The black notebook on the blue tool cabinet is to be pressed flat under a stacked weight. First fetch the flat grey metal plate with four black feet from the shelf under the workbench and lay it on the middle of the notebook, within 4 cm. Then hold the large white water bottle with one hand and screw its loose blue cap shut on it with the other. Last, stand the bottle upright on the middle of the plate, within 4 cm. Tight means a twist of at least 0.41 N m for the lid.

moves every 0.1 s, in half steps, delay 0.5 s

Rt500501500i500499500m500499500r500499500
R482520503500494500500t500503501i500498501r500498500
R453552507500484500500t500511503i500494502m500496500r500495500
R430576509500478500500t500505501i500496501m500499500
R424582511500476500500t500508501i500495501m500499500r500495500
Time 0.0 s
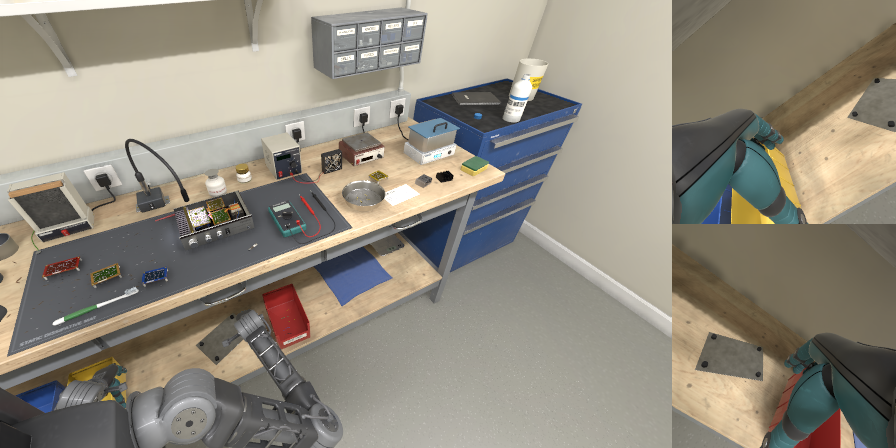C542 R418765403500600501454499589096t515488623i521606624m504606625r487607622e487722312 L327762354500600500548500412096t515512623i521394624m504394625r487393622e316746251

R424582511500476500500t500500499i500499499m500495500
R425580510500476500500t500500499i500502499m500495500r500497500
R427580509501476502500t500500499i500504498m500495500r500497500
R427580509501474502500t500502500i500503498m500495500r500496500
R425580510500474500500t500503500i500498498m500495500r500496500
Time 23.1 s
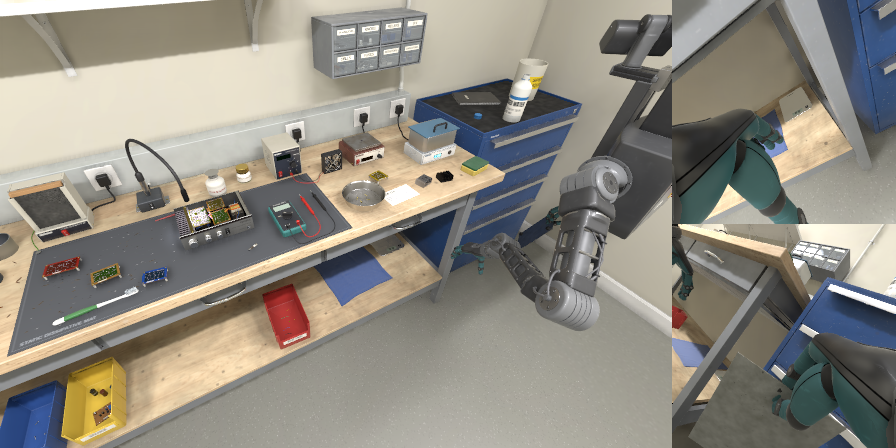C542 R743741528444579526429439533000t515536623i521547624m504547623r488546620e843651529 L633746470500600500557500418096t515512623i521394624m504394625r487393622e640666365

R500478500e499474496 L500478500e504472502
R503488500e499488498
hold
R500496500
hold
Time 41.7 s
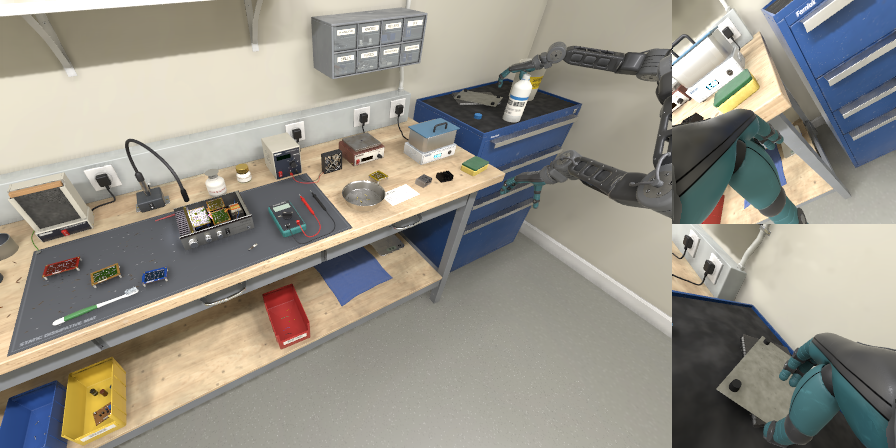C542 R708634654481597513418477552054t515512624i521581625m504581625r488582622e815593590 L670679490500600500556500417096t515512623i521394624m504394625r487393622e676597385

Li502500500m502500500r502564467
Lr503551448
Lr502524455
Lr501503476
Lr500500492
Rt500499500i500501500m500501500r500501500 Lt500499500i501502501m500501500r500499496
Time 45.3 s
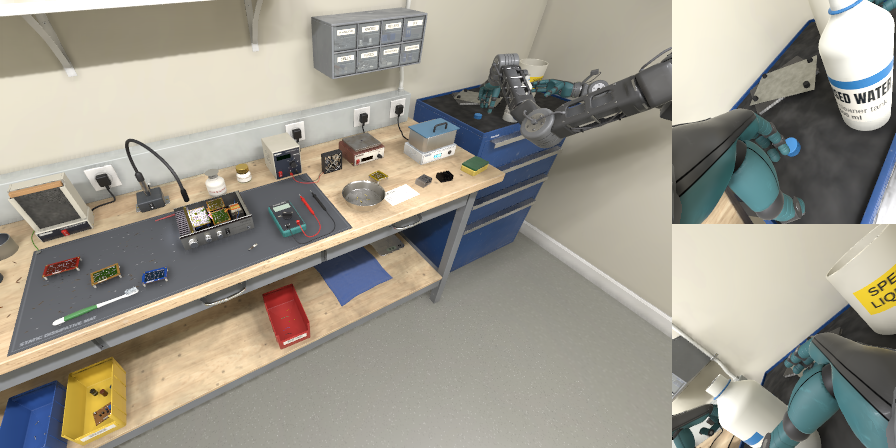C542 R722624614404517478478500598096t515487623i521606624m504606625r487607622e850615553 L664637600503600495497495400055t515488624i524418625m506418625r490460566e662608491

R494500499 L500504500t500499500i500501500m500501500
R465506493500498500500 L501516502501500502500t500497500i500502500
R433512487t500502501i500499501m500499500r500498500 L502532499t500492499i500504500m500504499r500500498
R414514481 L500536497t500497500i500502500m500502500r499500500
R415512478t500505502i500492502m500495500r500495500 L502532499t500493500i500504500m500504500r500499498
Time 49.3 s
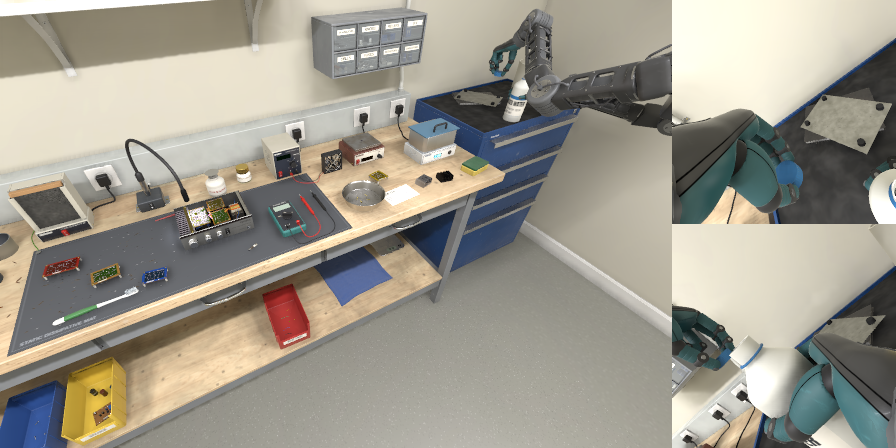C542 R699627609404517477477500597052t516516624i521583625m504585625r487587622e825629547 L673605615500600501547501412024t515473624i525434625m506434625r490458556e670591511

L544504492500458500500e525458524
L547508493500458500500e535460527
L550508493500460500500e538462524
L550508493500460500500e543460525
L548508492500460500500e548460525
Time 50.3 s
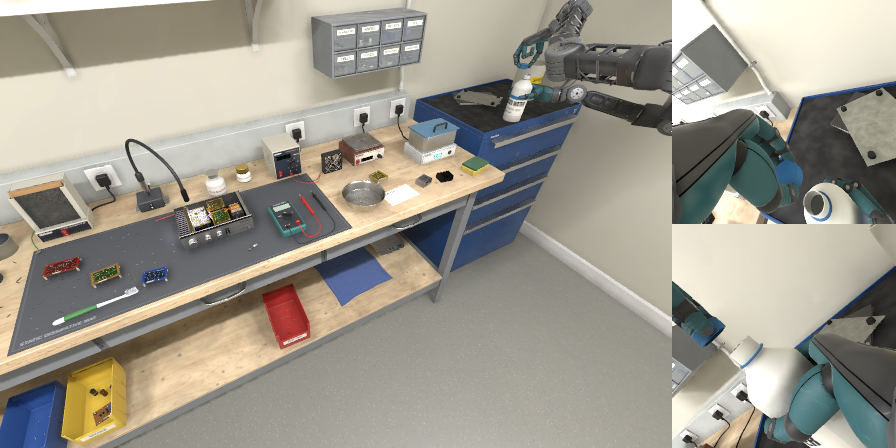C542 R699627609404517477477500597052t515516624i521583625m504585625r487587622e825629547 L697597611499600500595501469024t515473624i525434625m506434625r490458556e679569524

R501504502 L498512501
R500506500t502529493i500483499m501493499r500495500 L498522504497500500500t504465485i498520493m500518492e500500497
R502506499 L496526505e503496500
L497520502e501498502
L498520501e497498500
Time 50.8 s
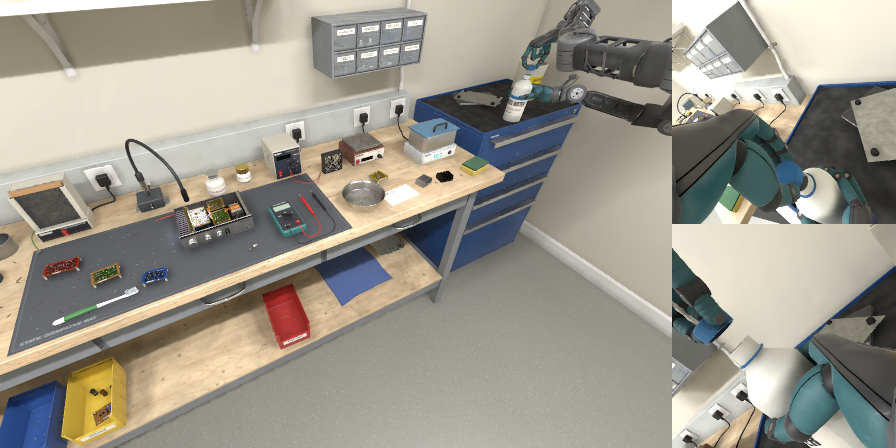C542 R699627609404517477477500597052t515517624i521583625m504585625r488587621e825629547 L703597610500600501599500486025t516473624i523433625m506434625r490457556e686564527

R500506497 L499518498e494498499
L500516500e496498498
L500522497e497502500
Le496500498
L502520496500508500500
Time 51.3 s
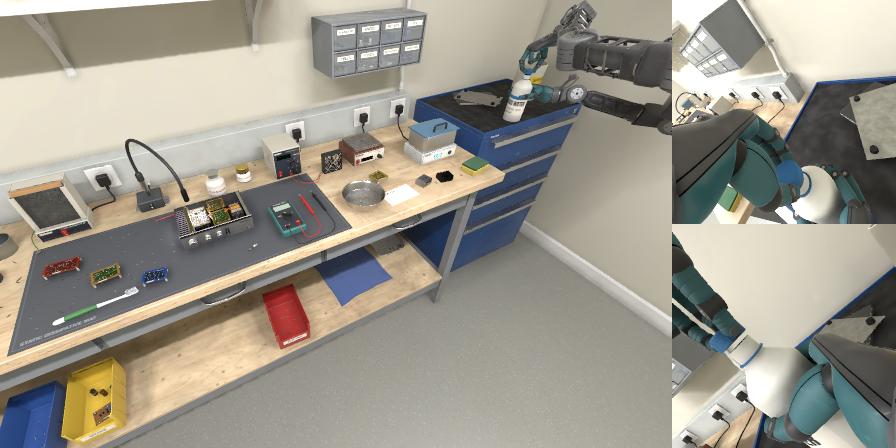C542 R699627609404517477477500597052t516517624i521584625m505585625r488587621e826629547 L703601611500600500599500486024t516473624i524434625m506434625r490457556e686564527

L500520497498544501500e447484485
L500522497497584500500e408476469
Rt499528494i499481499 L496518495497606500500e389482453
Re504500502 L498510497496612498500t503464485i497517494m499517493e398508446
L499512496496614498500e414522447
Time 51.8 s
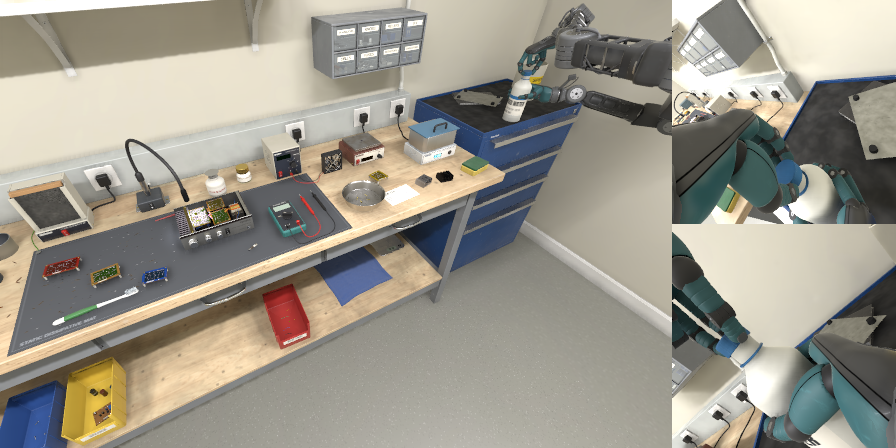C542 R698627609404517477477500597052t517517624i521584625m505585625r488587621e826629547 L702604611500600500599500486024t515473623i525434625m506433625r490457556e685562527

L500512497499614498500e428522449
L499512496499610498500e441520454
L499514496499606498500e458508466
L500514497499598498500e476498481
Rt498530493i500482499r501495499 L498512497497592500500e492500493
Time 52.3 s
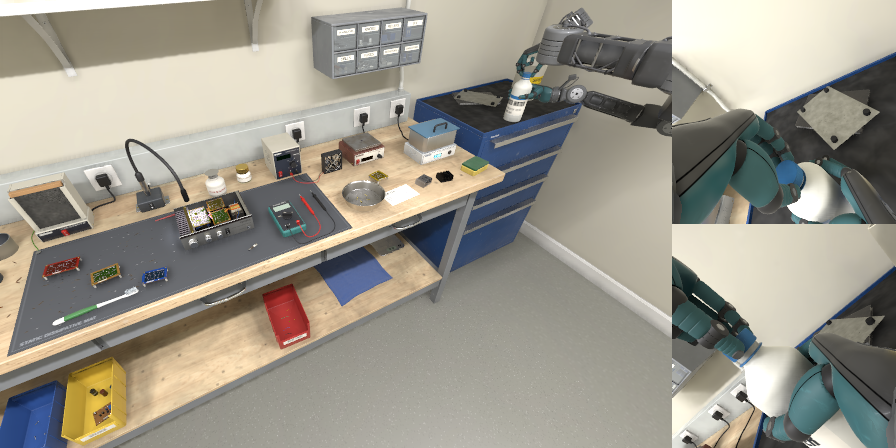C542 R699627609404517478477500597052t517517624i521584625m505584625r488586621e826630547 L703605611500600500568500426024t517474624i524434625m506435625r490457556e665559519

L498512497497588500500e507514502
L500512497499588498500e522524516
L502512499499588498500e538524529
L500510500497586500500e558514545
L500510500497586500500t501464485m500516493e574502550
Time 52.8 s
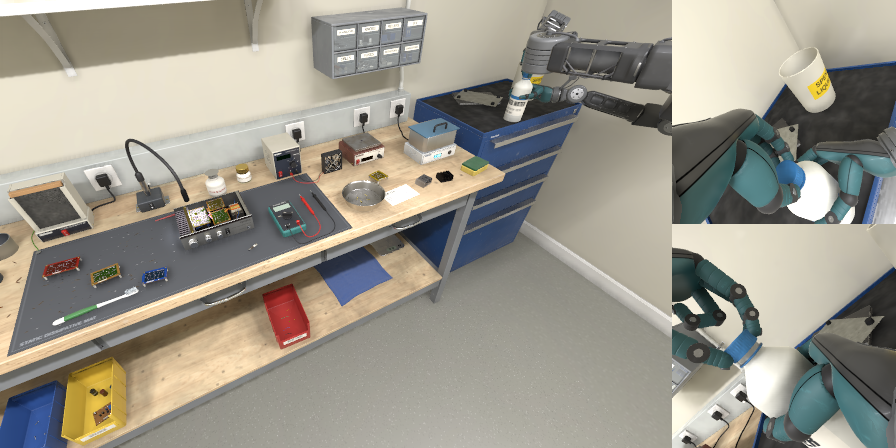C542 R699627609404517478477500597052t517516624i521583625m505584625r488586621e826629547 L703605611500600500480500402024t517474624i524434625m505435625r490457556e652561509

L500510500497582500500e589482557
Re501500502 L502508499500556500500e566478539
hold
L500508497
hold
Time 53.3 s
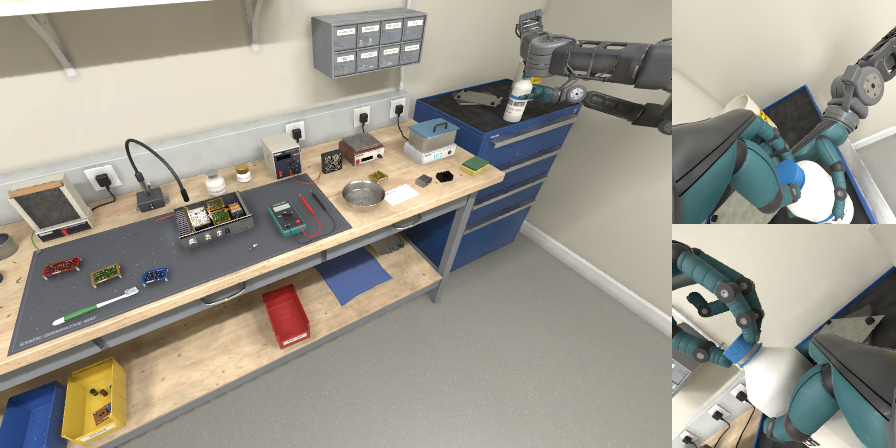C542 R699627609404517478477500597052t517516624i522583625m505584625r488586621e826629547 L703605611500600501422501437024t517474624i524434625m505435625r490457556e659564514

Lt501470489i498514496m500513495
Lt500488497i499505498m500505498
Lt500501500i500499500m500499500
Lt500503500i500497500m500497500
Lt500504499i500495500m500495500
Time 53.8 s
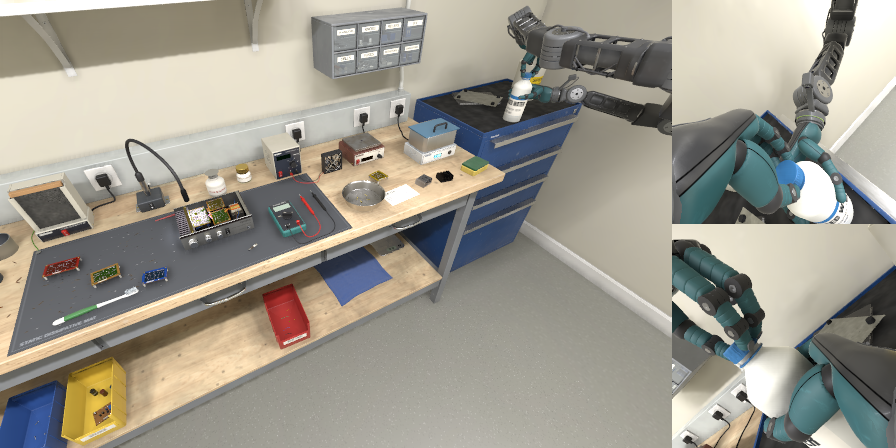C542 R699627609404517478477500597052t516516624i522583625m505584625r488586621e826629547 L703605611501600500402501479024t516474624i524434625m506435625r490457556e670561521

Lt500510500i499489500m500489500r500502504
Lt499508500i499491500r500503506
Lt499504501i499495501m501495501r500503507
L500500500500498500500r500501506
L500502500498470501500i500501500
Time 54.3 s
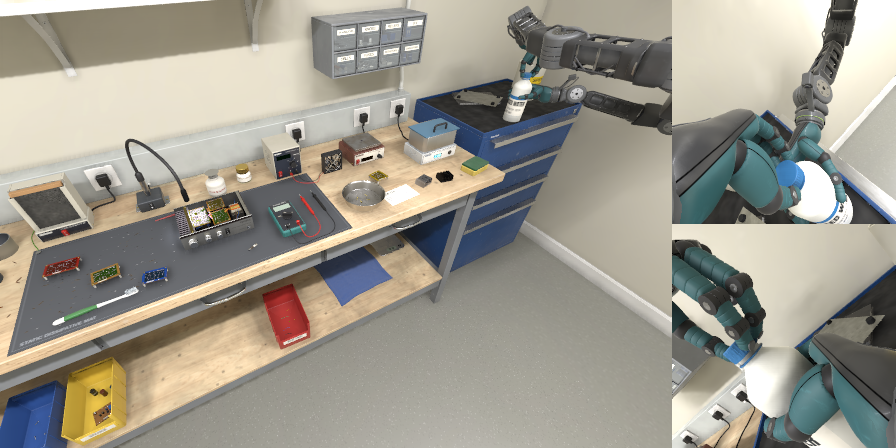C542 R699627609404517477477500597052t516516624i522583625m505584625r488586621e826629547 L703606611500600500402500479029t516476624i525432625m506433625r490457556e670561521

L499502498498438501500t500499500
L498504494501422502500r500500501e415490448
L499504496503418500500
L500502497502418499500
Rt501529494i498482499 L500502497502418499500e465460476
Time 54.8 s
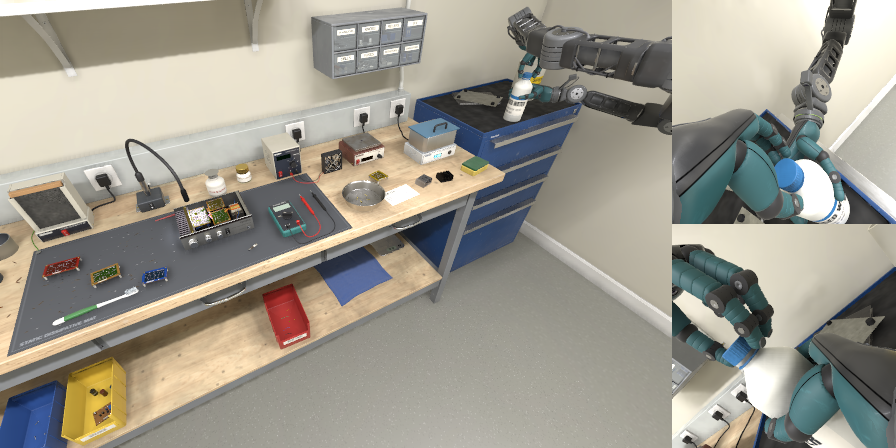C542 R699627609404517478477500597052t515517624i522583625m505584625r488587621e826628547 L703606611500600500402500478046t515484624i524423626m506423625r490460563e670561521

L499500498500418500500
L499500498500418500500e495464494
Re499500498 L502502499500414500500e506506505
L502502499500408500500e517524517
L500498500503400500500
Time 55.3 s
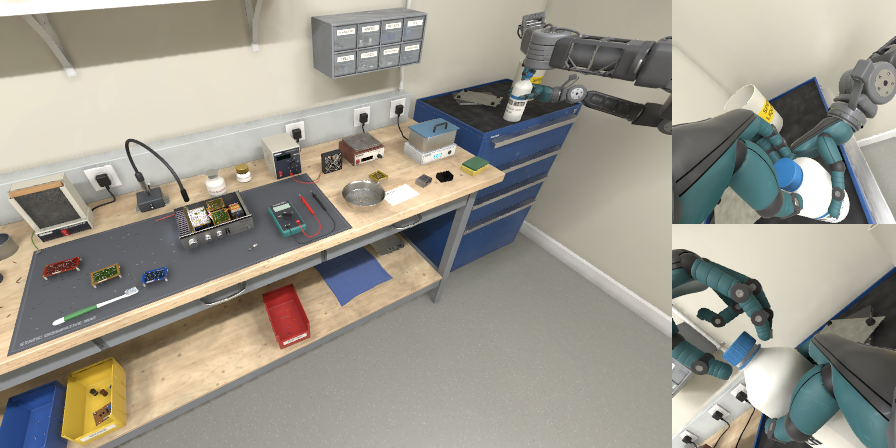C542 R699627609404517478477500597052t515517624i522583625m505584625r488587621e826628547 L702607611499600500435499424045t515483624i524424625m507423625r490460566e654558511

R499506498 L499498498502394503500
L499498498501390502500
L500498500501388502500e587494555
L502498499501386502500
L502496499500388503500
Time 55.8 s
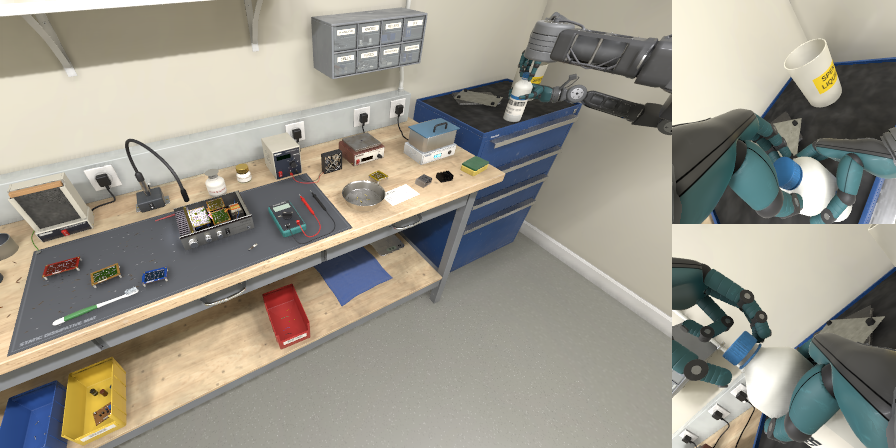C542 R699627609404517478477500597052t516516624i521584625m505584625r488587621e826628547 L703607611500600499504499400045t515483624i524424625m507423625r490460566e653554510

L502500496498408501500
L504502495498450501500
hold
L499502498500498500500
hold
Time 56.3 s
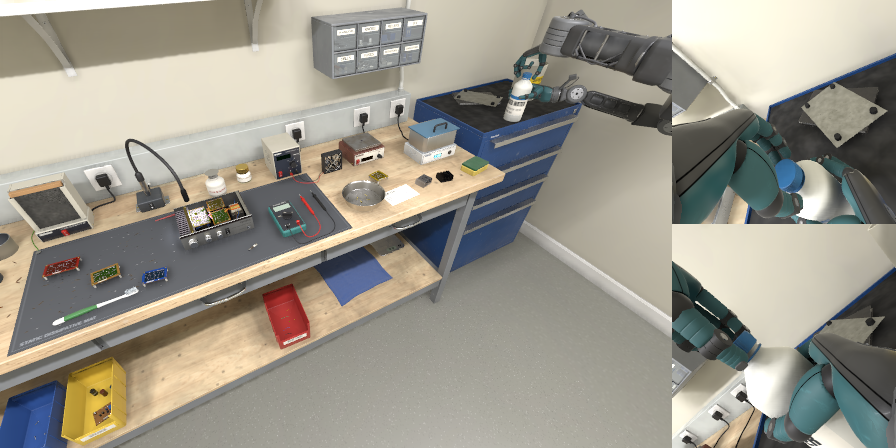C542 R699627610404517478477500597052t516516624i521584625m505584625r488586621e826629547 L702606611501600500585500447045t515483624i524423625m507423625r490460566e671553522

hold
Rm500493498r500495500 L499500498t500497500i500501500m500502500
L498500497t500490499i500505500m500505499r500500499
Lt500490500i500510500m500511500r500500501
Lt500489500i500512500m500512500
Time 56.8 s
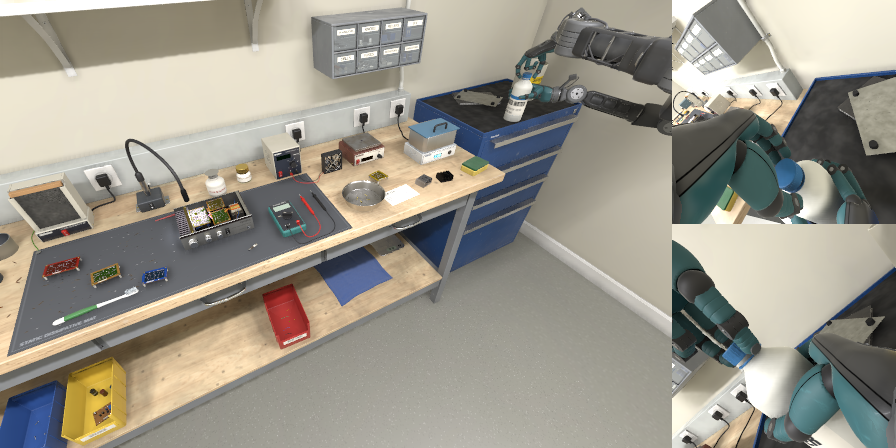C542 R699627609404517478477500597052t516516624i521584625m505584625r488586621e826629547 L703607610500600500599500486045t515483624i524423625m507423625r490460566e684556527

Lt500503500i500512500m500512500r500500501
Lt501492498i499503499m500502498r500500499
Lt502476492i498507497m499506496r500500497
Lt504461485i498512495m499510494
Li498515495m499512494r500500497
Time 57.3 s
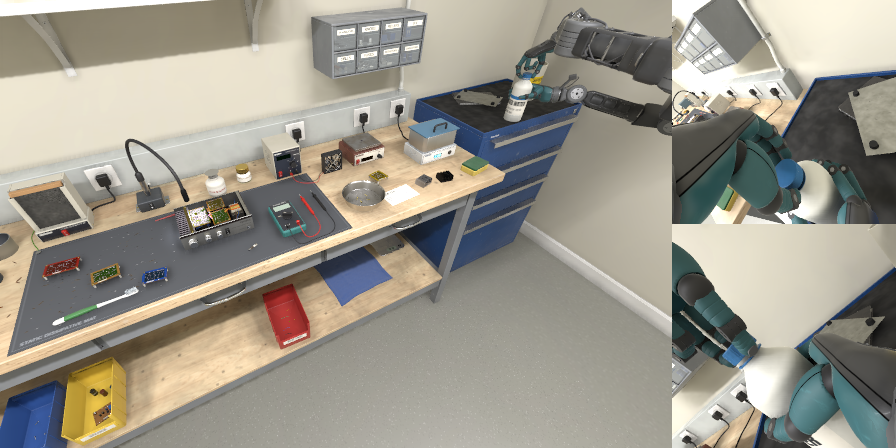C542 R699627609404517478477500597052t516516624i521584625m504584624r488586621e826629547 L703607610500600500599500486036t515478624i524426625m507427625r490460565e684556526

L499500498500506500500t504468488i498518495m499515494r500500497
L497500500498538501500t503476492i498514496m500511496r500500497e461488487
L494502499498574501500r500500497
L494504499499594498500t503471490i498515495m500512495r500499497
L496504498499598498500t503467487i497517494m499514494e406494453
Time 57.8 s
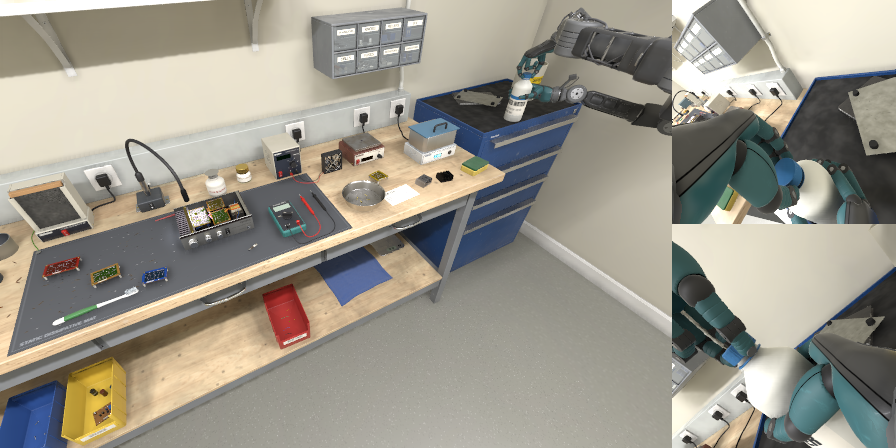C542 R699627609404517478477500597052t516516624i521584625m504584624r488586621e826629547 L703607610501600500599499486025t515473623i524432625m506434625r490460564e684556526

L499504498499598498500t503464485i497519493m499515493r500499497
L499506498499598498500
L497506500498598497500r500499498e438510456
L499506498496592498500m500514494
L499504498499560498500
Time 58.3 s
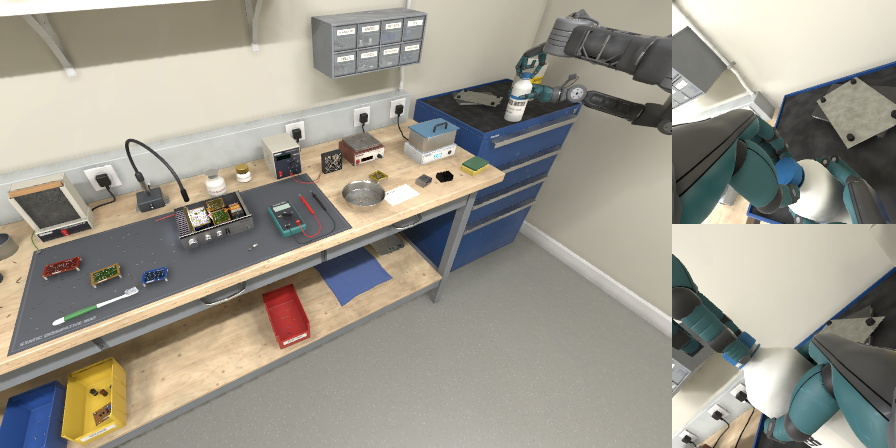C542 R699627610404517478477500597052t516516624i521584625m504584624r488586621e826629547 L702606610500600500584500446025t516474624i524433625m506435625r490460559e671554522

hold
L500504497500506500500
hold
L499504498
L499504498499504498500
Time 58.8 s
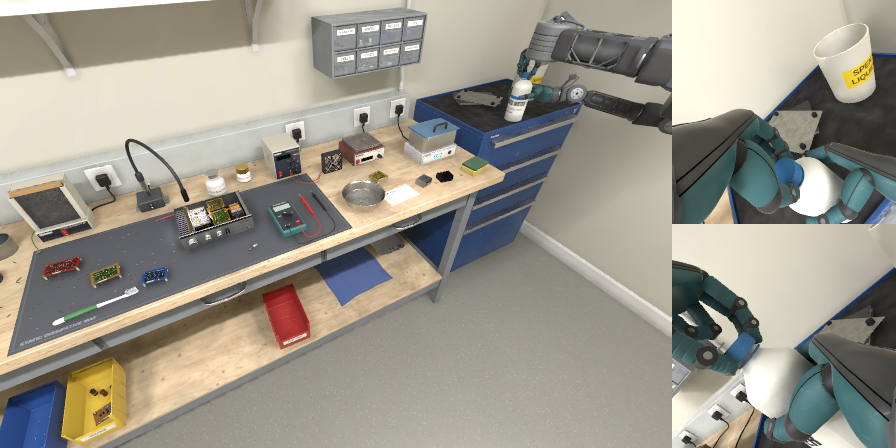C542 R699627609404517478477500597052t516516624i521583625m504584624r488586621e826628547 L702606611500600500515500401024t516474624i524433625m505435624r490458556e654554511

L500506500497524500500
L500506500497546500500
L499506498497558500500
L499506498499558498500
L500504497499538498500t502464485r500499500
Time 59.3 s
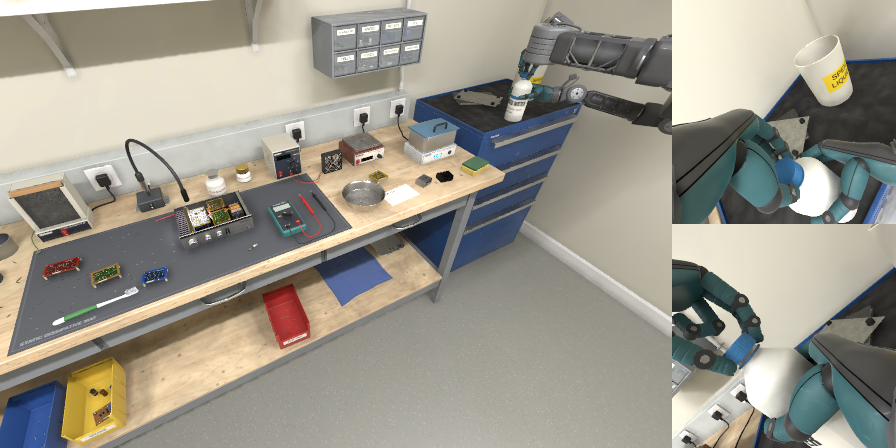C542 R699627609404517478477500597052t516516624i521583625m504584624r488586621e826628547 L702606611500600501504501400024t516474624i524433625m505435624r490458556e652555510

hold
L500504497498504501500
Lt499464485m501513495
hold
L500504497497506500500
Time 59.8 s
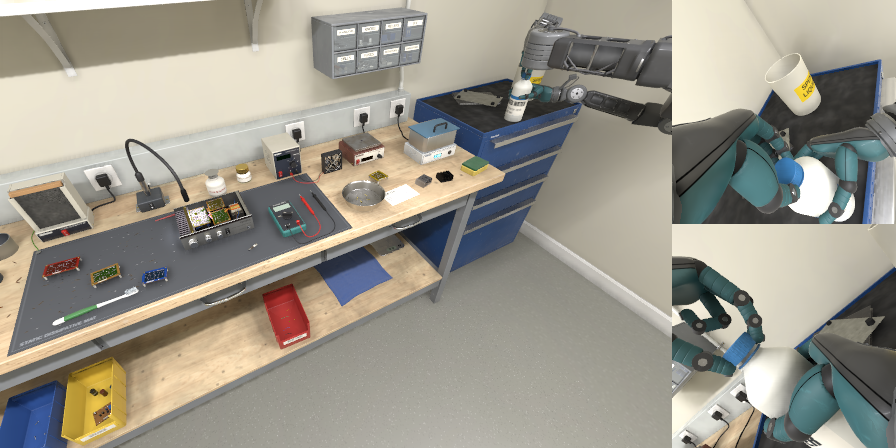C542 R699627609404517478477500597052t516516624i521583625m504584624r488586621e826628547 L702606611500600500468500405024t517474624i524433625m505436624r490458556e651559508

L502504499497528500500
L502504499497550500500t498464485m499513495e514512512
L502504499500540500500
L503504498500518500500
L502504496t496465485
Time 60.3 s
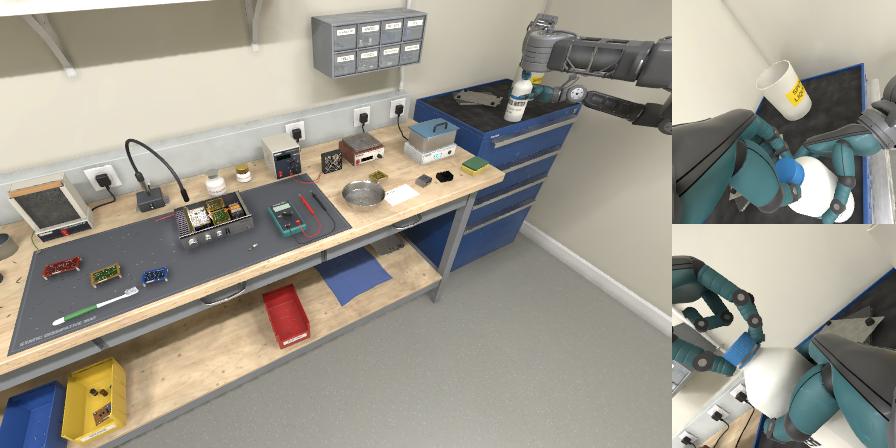C542 R699627609404517478478500597052t516516624i521583625m504584624r488586621e826628547 L702606611500600501462501408024t518473624i524433625m506436624r490457556e651560508

hold
L500504497498504501500
L500504497498514501500t495465485
L502504496497524500500
L503504498497520500500
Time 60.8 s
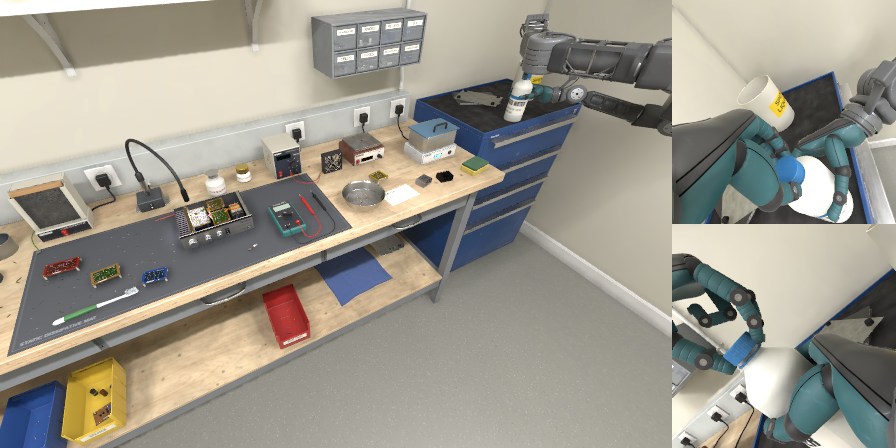C542 R699627610404517479478500598053t516516624i521583625m504584624r488586621e825629546 L702606611500600501441501419024t519473624i523431625m505436624r490457556e652562509

Lt494466485i498522493m501511496
hold
hold
L502504496500514500500t493466485m500510496
L504504495500524500500
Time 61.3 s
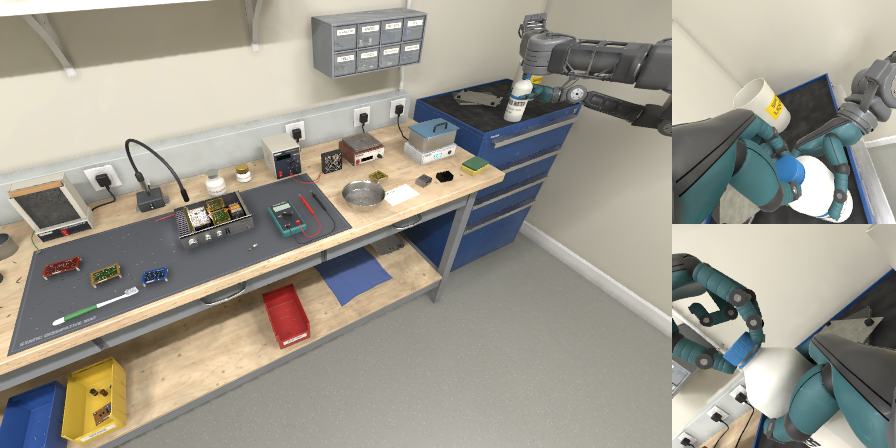C542 R699627610404517479478499598053t516516624i521583625m504584624r488586621e825629546 L702606611500600500435501424023t518472624i523431625m505437624r490457556e653562510

L504504495497522500500
hold
Lt492466485
hold
hold
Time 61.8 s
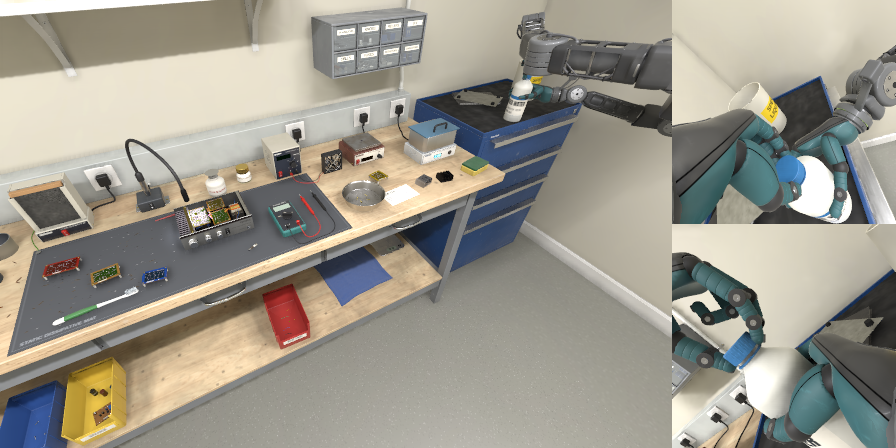C542 R699627610404517479478499598053t516516624i521583625m504584624r488586621e825629546 L702606612500600500431501428023t518472624i523431625m506437624r490457556e654563511

L504504495498514501500
L504504495498524501500
L504504495500522500500
hold
L504504495
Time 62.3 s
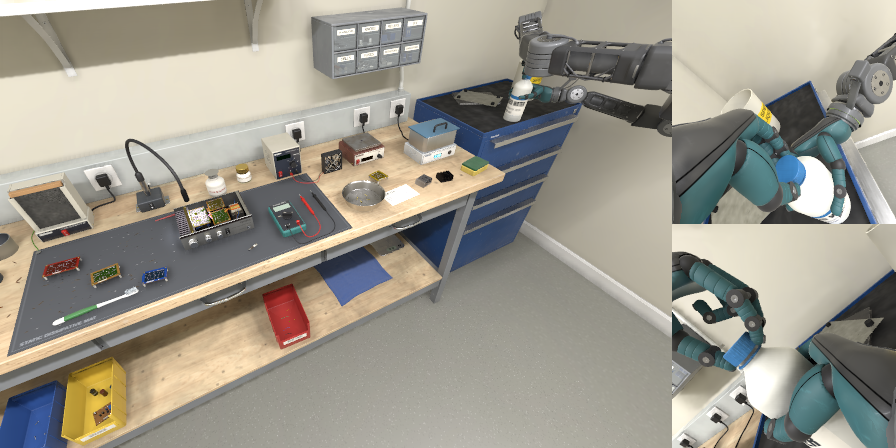C542 R699627610404517479479499598052t516516624i521583625m505584624r488586621e825630546 L702607612501600500426501433023t517472624i523431625m506437624r490457556e656564512

hold
L504504495498506501500t492467485m500509497
L505504494498512501500
Rt501529494i500484499 L507504492497518500500
L504504492497514500500t515477491i498520494m499512495
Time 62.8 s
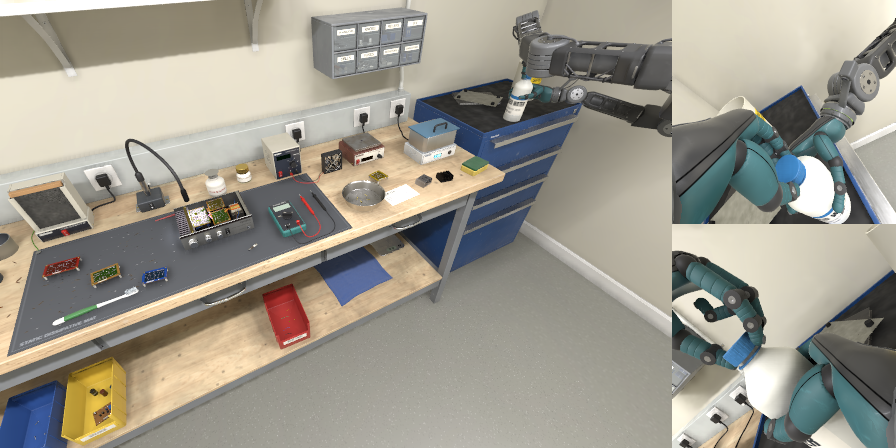C542 R699627610404517479479499598052t516516624i521582625m505584624r488586621e825630545 L702607612501600501419501441023t517472624i523431625m506437624r490457556e658565513

Lt515486496i498516495m499512495
Rt504531494i498487499r499495500 Lt513490497
L501504494t512492497i498512496
Lt511494499i499510497m499512495
Rt506531494 Lt509503502i500502499m499505497r500501502
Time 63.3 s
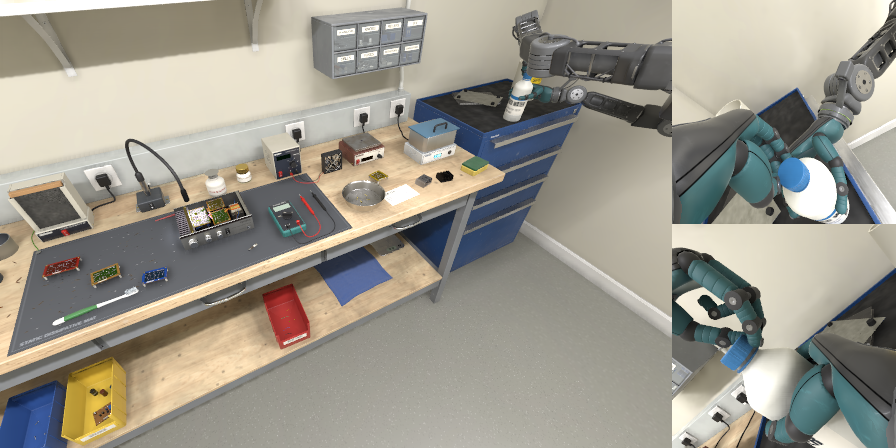C542 R698627609404517479478498598052t513515624i522581625m505583624r488586621e825630546 L702607611501600501416501446000t502451615i523439623m506443622r490457556e659565514

Lt508521507i501489502m500492500r500501505
Lt507533508i501482502m500483501r500503509
Lt507536508i501480502m500483501
Rt508531494i497487499m499495499 Lt507536506r500501505
Rt505532492i497485498m499495500r500494501 Lt511534503
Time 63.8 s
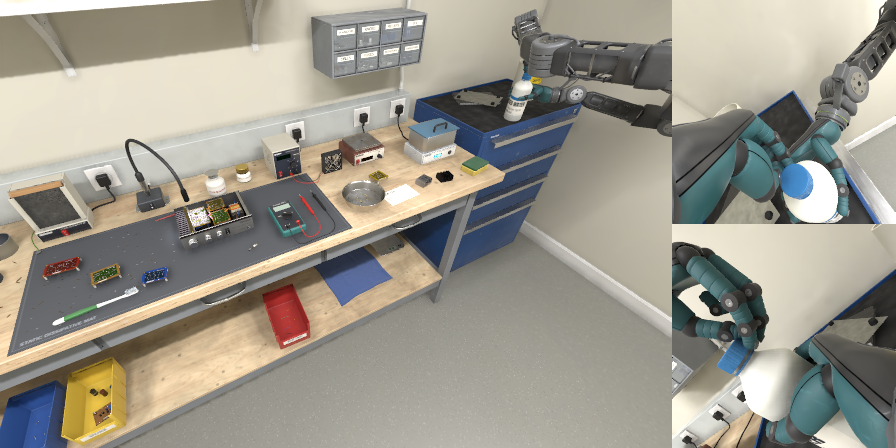C542 R698627608404517478477498597052t513515624i523581625m505583624r488587621e825629546 L702606611501600500415501448000t506447616i522445623m506442624r490457556e660565515

Lt513529501
L498504497t515524500
Rt511532493i498487498m500498500r499494500 Lt514521500
Lt514519500
Rt514533494i498488499 Lt514517500
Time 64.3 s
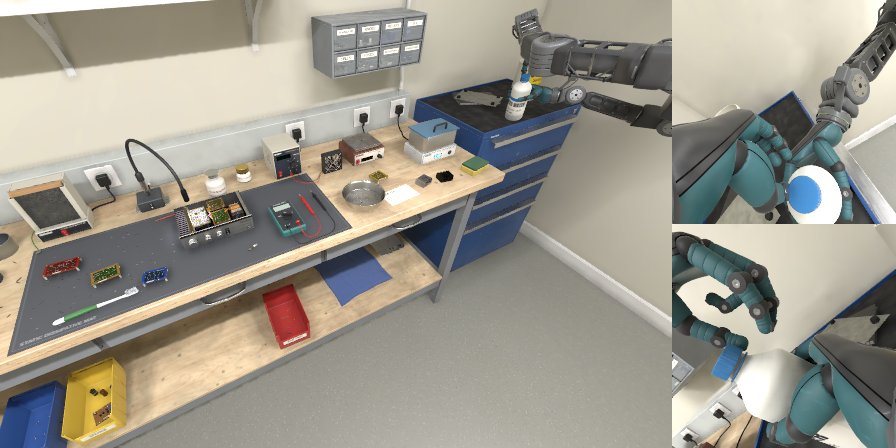C542 R697627608404518478477498597052t512515624i523581625m505583624r488587621e825629546 L703606611500600500414500448026t507467621i524426625m506425625r490460565e660564515

hold
Lt514515500
Rt515533494
Lt513514499
Rt517533494r498494500 Lt513514499
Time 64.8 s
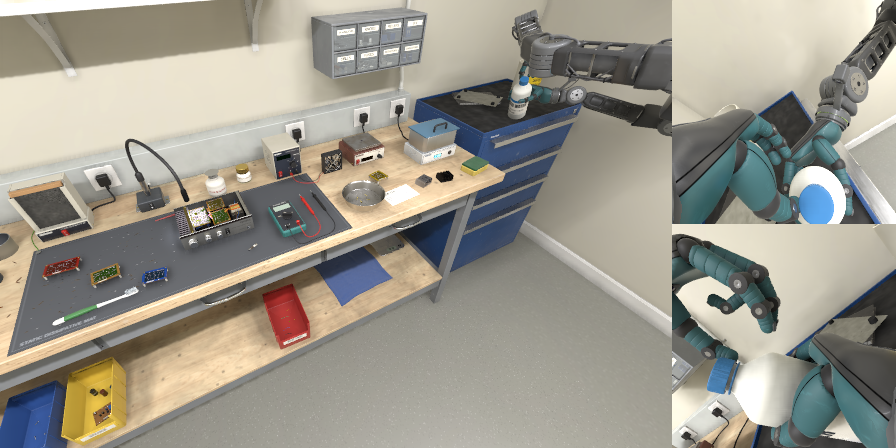C542 R698628608404519477476498597051t507514623i523579625m504581624r489586621e826629547 L703607611500600500414501449047t513485624i524423625m506423625r490460566e660565515

Lt513513499
hold
Rt517534493 Lt513513500
Lt513513500
Lt513512500
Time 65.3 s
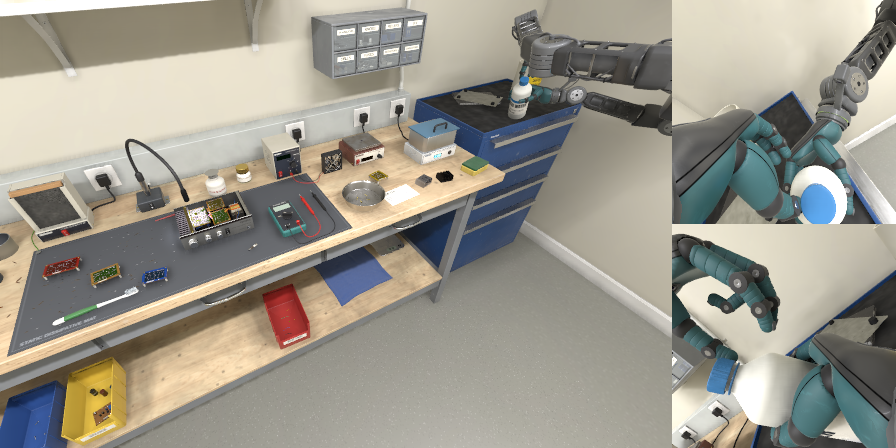C542 R698628608404519477476497597051t507513623i523579625m504581624r489586621e826629547 L703607611500600501414501449047t514486625i524423625m506423625r490460566e660565515

hold
Rt517534493r497495501 Lt514511500
L498502494t514512500i500499500m500498500
L498492494
L498482494t515513499m500499500
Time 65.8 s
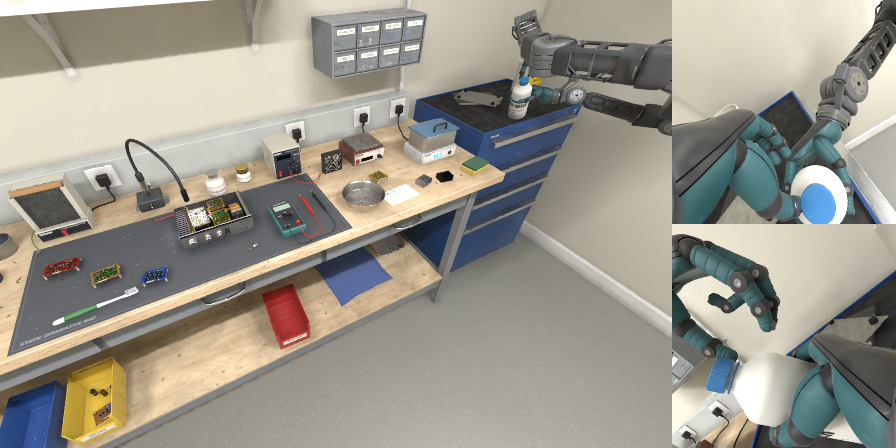C542 R698628608404519477476497597051t509513623i523579625m504581624r488586621e826629547 L703607611500600501414501449047t514485624i524423625m506423625r490460566e660565515

L499474496
L499472496498492501500
L502482496498466501500e473478483
Rt505529493i499480498m500496499r501498500 L499492498500436500500t493493501
Rt501528494r501500500 L498500497500420500500t488489501
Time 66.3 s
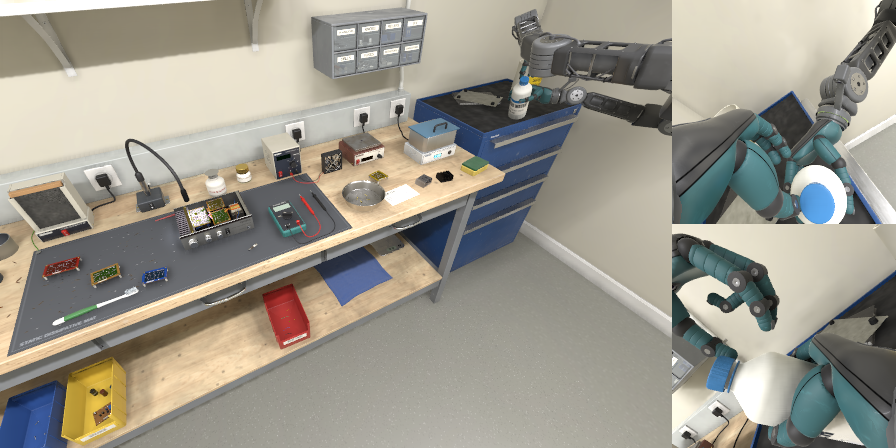C542 R698628608404519477476497597052t510513623i523579625m504581624r487586621e826629547 L703606611500600500414501449047t514484624i524423625m506422625r490460566e660564515

L499502498501418502500t489489501
Rt499528493r501498499 L500498500501418502500
Rr501495499 L500498500502424499500t498497500
Rt499528493 L500498500502450499500
Le502488503
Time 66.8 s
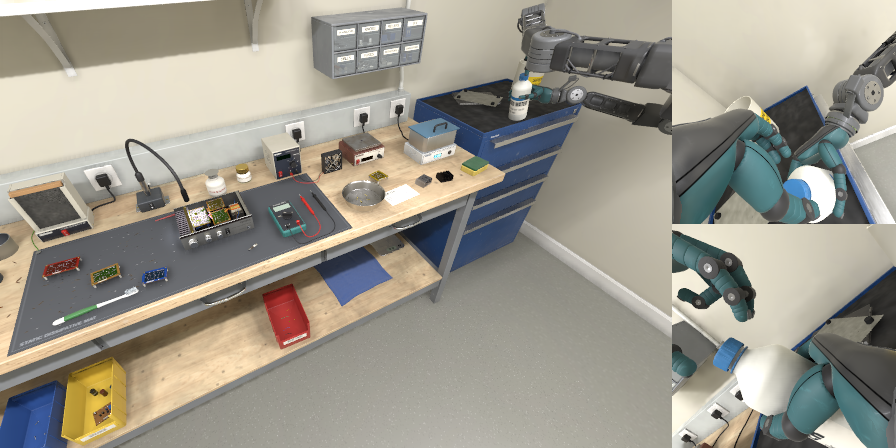C542 R699628609404517477477500597050t521517624i520584625m504581624r485583622e826628548 L702601611500600499428499431059t527496624i524422625m506422625r490460566e655560512

Rt499528494i501481498r501496500e500500500
hold
Rt499528494
hold
hold
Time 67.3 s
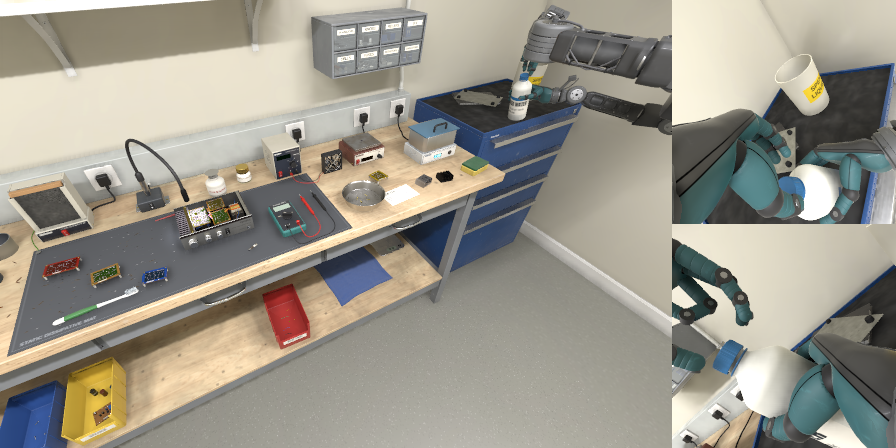C542 R699628609404517477477500597050t518517624i520583625m504581624r486584621e826628547 L702601610500600500481500402048t516485625i524422625m506422625r490460566e651553508

R500500500495500506500t499528494i500483499m501496499r501495499
R499500498489500515500
R498498497486500518500
R498498497484500519500
R496500495484498519500
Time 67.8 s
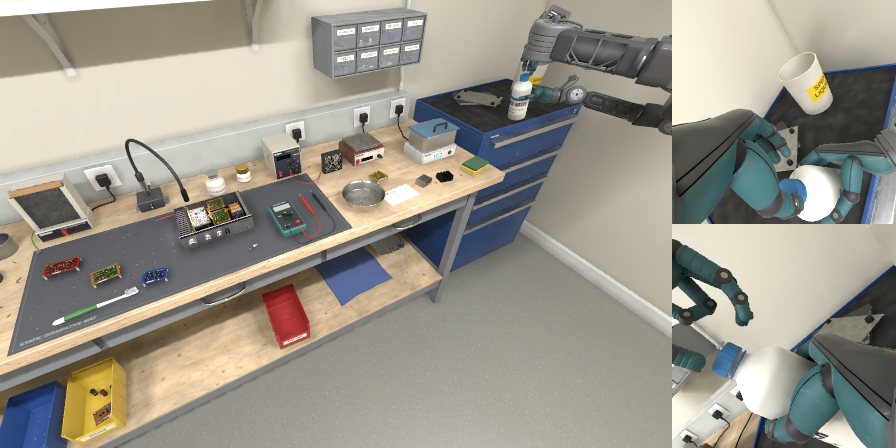C542 R699628609404517477477500597050t515517624i521582625m504581624r487585622e826629547 L702601610500600500484500401047t515484625i524422625m506422625r490460566e651553508

R498502497486500518500
R502508499491500514500
R500514497
R500512500498500501500
R499512496t498528494
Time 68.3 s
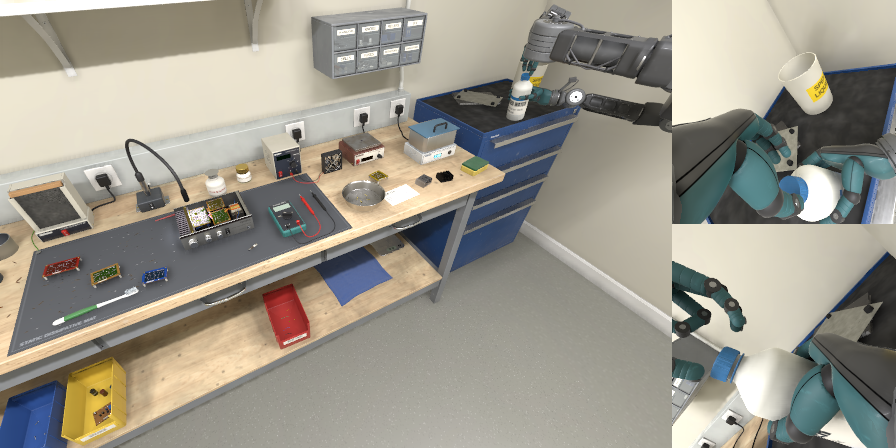C542 R698627608403503477477506597050t512517624i522582625m505581624r488586621e828627550 L702601610500600500484500401047t515484625i524422625m506422625r490460566e651553508

L500502497
Le501494502
hold
hold
R503510498 L504500502
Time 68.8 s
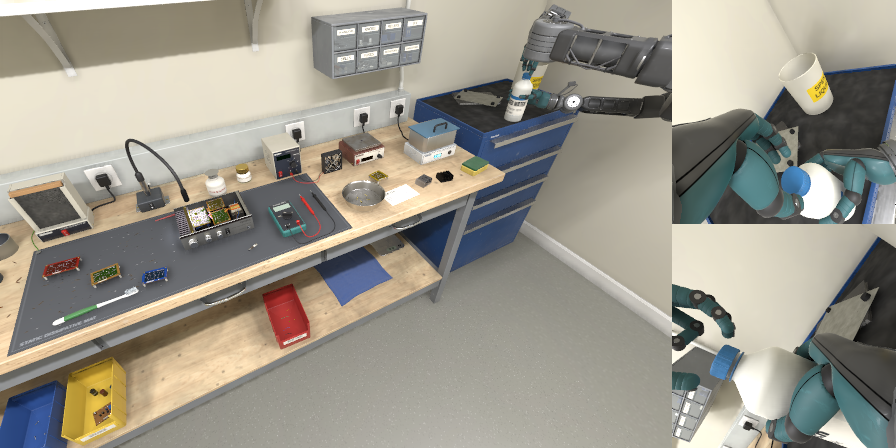C542 R698627609403491477476510597050t514517624i522582625m505581624r488585621e831621559 L702601611500600500484500401047t515484625i524422625m506422625r490460566e651553508

R507508500t497528494i499483499 L509498506
R510508503 L513498508
R510506503t497521496i499487499m500497499r500496500 L513500508
R507506502t499507499i500496500m500499500r500498500
Rt501499500i500501500m500501500r500501500
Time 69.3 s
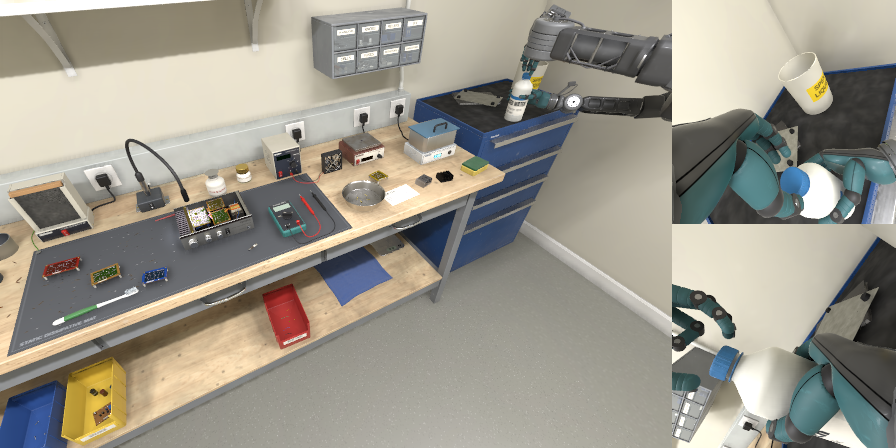C542 R698627609403491477476510597050t514517624i523582625m505581624r488585621e832621559 L702601610500600500484500401047t515484625i524422625m506422625r490460566e651552508

Rt501497500i500503500m500503500r500503500
Rt500496500i500504500m500505500r500505500
Rt500482500i499515500m500518500r500513500
Rt500479500i498518500m499515501r500516500
Rt501485500i498516499r500508500
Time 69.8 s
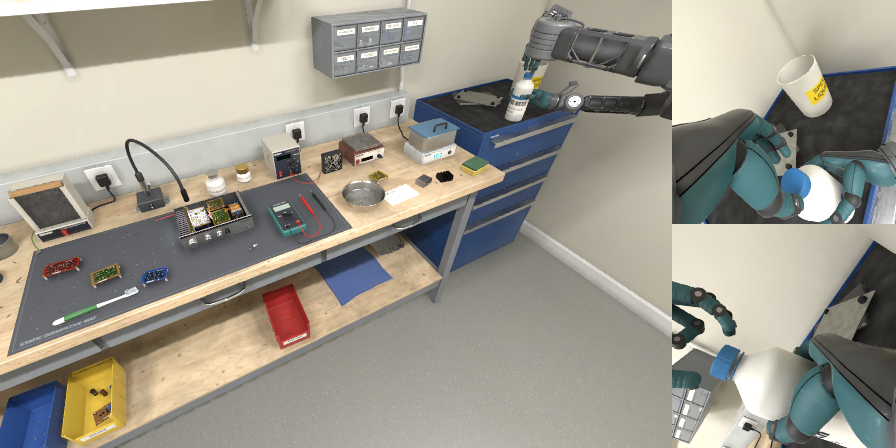C542 R700626610403491477476511596051t513516624i523583625m505581624r488585621e833619561 L705601612500600500484500401047t515484625i524422625m506422625r490460566e653552510

Rt501495500i498507498
hold
Ri499498500
R498498501507500492500i500494501
R500494503511500485500i501494502
